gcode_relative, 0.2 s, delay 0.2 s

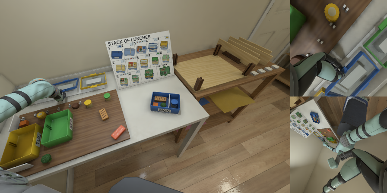R 140 -451 630, 38 83 41, -28 53 -80, 81, tips 13 -10 103, 18 89 104, 3 90 105. L 475 674 58, 78 52 -34, 28 19 94, 0, tips 12 -33 104, 18 -45 105, 2 -44 105. Base. Head 16 42. Camera 135 24 569, 63 21 -75, 28 -96 -3

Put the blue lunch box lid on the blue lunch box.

T2 G91 G1 X-0.1 Y-1.0 Z18.3 A4.2 B-6.3 C-0.6 S0.0
